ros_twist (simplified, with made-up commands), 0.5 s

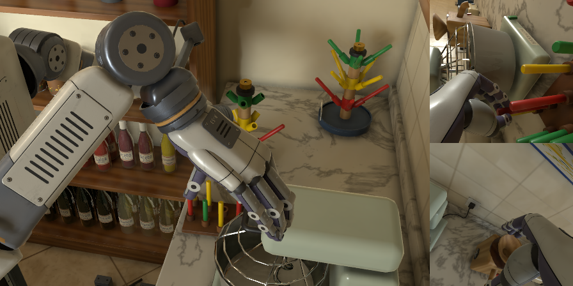R 619 -86 555, 0 0 -100, 100 0 0, 96, tips 15 -12 123, 21 106 124, 4 106 125, -13 107 122, -28 104 102. L 532 331 128, 63 13 -77, -21 98 0, 6, tips 15 -35 124, 24 -57 126, 6 -56 125, -10 -40 62, -21 -39 56. Base. Camera 740 -461 969, -28 72 -63, 93 36 -1

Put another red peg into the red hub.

right_twist: {linear: {x: 0.000, y: 0.000, z: 0.000}, angular: {x: 0.00, y: 0.00, z: 0.00}}
right_gripper: {position: 0.096}
right_thumb: {thumb_x: 0.000, thumb_y: 0.000, thumb_z: 0.000}
right_index: {index_x: 0.000, index_y: 0.000, index_z: 0.000}
right_middle: {middle_x: 0.000, middle_y: 0.000, middle_z: 0.000}
right_ring: {ring_x: 0.000, ring_y: 0.000, ring_z: 0.000}
right_little: {little_x: 0.000, little_y: 0.000, little_z: 0.000}
left_twist: {linear: {x: -0.035, y: 0.030, z: 0.167}, angular: {x: -0.02, y: -0.09, z: 0.09}}
left_gripper: {position: 0.000}
left_thumb: {thumb_x: 0.000, thumb_y: 0.000, thumb_z: 0.000}
left_index: {index_x: 0.000, index_y: 0.000, index_z: 0.000}
left_middle: {middle_x: 0.000, middle_y: 0.000, middle_z: 0.000}
left_ring: {ring_x: 0.000, ring_y: 0.000, ring_z: -0.005}
left_little: {little_x: -0.002, little_y: -0.001, little_z: -0.006}
cmd_vel: {linear: {x: 0.000, y: 0.000}, angular: {z: 0.000}}
